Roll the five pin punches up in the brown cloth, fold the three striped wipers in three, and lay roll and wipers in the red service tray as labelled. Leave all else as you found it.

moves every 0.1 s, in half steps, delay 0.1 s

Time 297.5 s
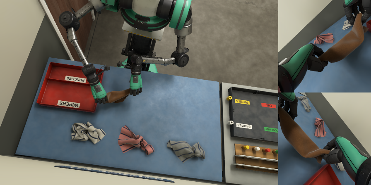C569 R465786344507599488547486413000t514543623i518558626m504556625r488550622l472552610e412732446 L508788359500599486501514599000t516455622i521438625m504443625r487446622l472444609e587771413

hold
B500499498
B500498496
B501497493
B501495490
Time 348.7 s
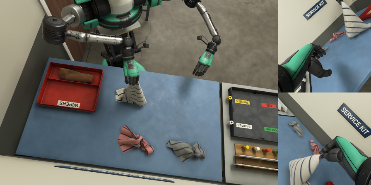C569 R512741354507596472525471408000t514543625i524549625m504548626r488547622l472549609e420674383 L612772392479590463546543578059t515490624i521416625m504416625r487416621l473414609e605728504

R540544514502482501500e530510487 L506498502501504498500
R539544516502482501500 L506498502500504500500
R539542516500482500500 L506500502500504500500
R539544516500482500500 L506500502500504500500
R540544514503482499500 L504500501500506500500
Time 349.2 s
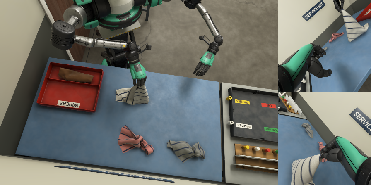C569 R522753358511596474540472413000t514543625i524549625m504549627r488547622l472549609e428678379 L614772393478591464549543576059t515490624i521416625m504416625r487416621l473414609e605729502

R540544514503482499500e533518490 L504500501
R540544514502482501500 L504500501500504500500
R539544516500482500500 L506498502500504500500
R539544516500482500500 L506498502500504500500
R538544513502482501500 L506500502500504500500
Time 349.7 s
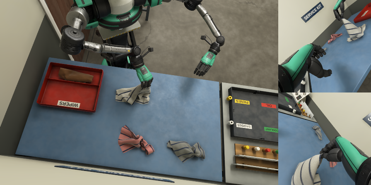C569 R534766363515596478555474421000t514543625i524549625m504549627r488547622l472549609e439685376 L615772393476590465552543574059t515490624i521416625m504416625r487416621l473414609e605730500

R538544513502482501500 L504500501500504500500
R538544513502484501500e535524495 L506500502500506500500
R539544516500484500500e535522497 L506500502
R539544516500484500500e535528497 L506500502500504500500
R537548515502484501500e535536497 L506500502503506499500
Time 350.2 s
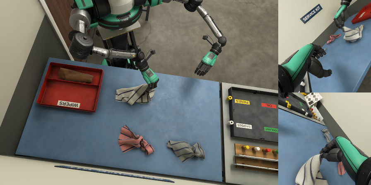C569 R544778367517597482567475430000t513543625i524549625m504549627r488547622l472549609e448692375 L617773394474590466555543572059t515490624i521416625m504416625r487416621l473414609e605731497

R538544513502484501500e532530499 L506494500501506498500
R536548513502482501500e532534500 L504502501500506500500e498502493
R536546513500482500500e531534502 L506500502e500506489
R538544513500484500500 L506500502500506500500e496508486
R539544516500484500500e521548501 L506498502500506500500
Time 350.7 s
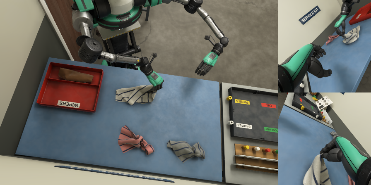C569 R552789370518597485576477439000t513543625i524549625m504549627r488547622l472549609e455699375 L618772394473591467558542570059t515490624i521416625m504416625r487416621l473414609e605732495

R539546516502484501500e513570498 L508500503500506500500
R539544516502484501500e506576500 L508500501500506500500
R540542514500484500500e509572505 L508500501500506500500
R542538515500482500500e511566510 L512496502500508500500
R541540516500482500500e521554514 L513500505502510501500
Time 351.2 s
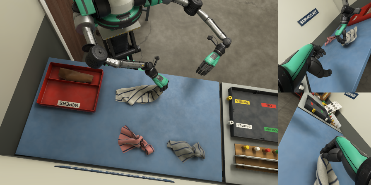C569 R563800374519598489584478451000t513543625i524549625m504549627r488547622l472549609e460714376 L620772394471590468562543566059t515490624i521416625m504416625r487416621l473414609e604733491

R543536515500482500500e532536518 L514498503500512500500
R542530515500482500500e532530518 L513500505500510500500
R532522511502486501500e520528515 L511500504500508500500
R520514509500492500500e513522511 L506500502501506498500
R509506503e506510506 L502498501
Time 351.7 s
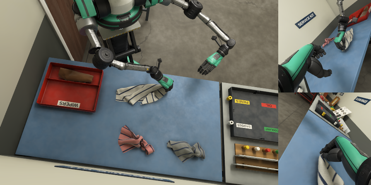C569 R573808378519598493591479463000t513543625i524549625m504549627r488547622l472549609e467725380 L623772395468590471567543560059t515490624i521416625m504416625r487416621l473414609e604733484

Re501506503
R500498500500500500500
hold
hold
hold
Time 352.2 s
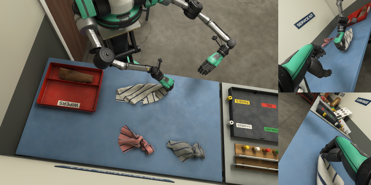C569 R573809379519598492591479464000t513543625i524549625m504549627r488547622l472549609e468726381 L623772396469591472568542560059t515490624i521416625m504416625r487416621l473414609e604732483

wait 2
R498502499
Rt503517493i496491496m501494496r500501500l500501500
R500504500t502503498i498500499m500502498r500507500l499506500
Rt502500499i499501500m500501498r500504500l500504500
R500502500t503493500i499507500m500508500r500507500l500508500
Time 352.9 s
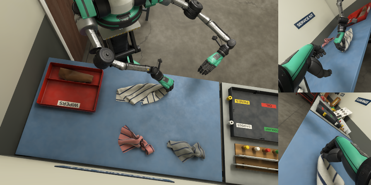C569 R573810379519598492591479464000t512543624i522551625m504552626r488550621l472552609e468726381 L623772395469591472568542560059t515490624i521416625m504416625r487416621l473414609e604732483

R500502500t503495500i499504500m500503499r500503500l501503500
R500504500t503491500i498509499m500507499r500508500l500506500
Rt501489500i499511499m500509499r500511500l500509500
R500502500t500489500i500511500m500511500r500509500
Rt499493500r500508500l500508500
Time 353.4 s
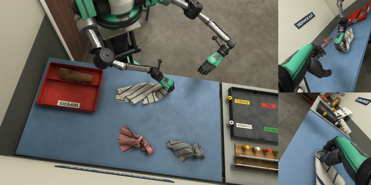C569 R573810378519598492591479464016t516531624i520563625m504562625r487562621l472562609e468727381 L623772396469591472568542560059t515490624i521416625m504416625r487416621l473414609e604732483

Rl500506500
hold
hold
hold
R500488500t500499500i500501500m500501500r500501500l500502500 L496502499502496501500
R502476501t500497500i500503500m500503500r500503500l500503500 L493504495502492501500t500498500i500502500m500502500r500502500l500502500
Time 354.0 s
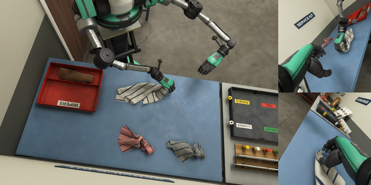C569 R573810379519598492591479464026t515526624i521567625m504568625r487568621l472570609e468727381 L623772395469591472568542560059t515490624i521416625m504416625r487416621l473414609e604732483

R505458498t500495500i500504500m500504500r500505500l500504500 L487508493503486499500t500495500i500503500m500501500
R503448497t500497500m500502500r500503500 L482512492504480495500t500498500m500502500l500502500
R498456493502510501500t500498500i500502500m500502500r500502500l500502500 L476516490506474496500t500496500i500503500r500502500
R489470490502518501500 L472516488506470496500t500490499i500506500m500503500l500502500
R479480482502524501500e488488492 L472518488505470498500t500499500i500501500m500500501
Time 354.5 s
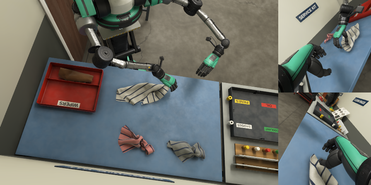C569 R573800377519598492589480458035t515522624i521572625m504572625r487572621l472574609e466721379 L619776393477593471556537574049t515484624i521421625m504419625r487419621l473417609e604733494

R469482474501524503500 L470518488505470498500t500495500i500503500m500503500r500502500l500502500
R457486470501526503500 L470520488507470498500t500504500i500499500
R452486468501526503500 L470518488506470496500t500502500i500500501r500502500l500502500
R446490466501524503500 L470520488506470496500m500502500
R447492464501524503500e464490487 L470520489505470498500t500499500i500501500m500502500r500502500l500502500
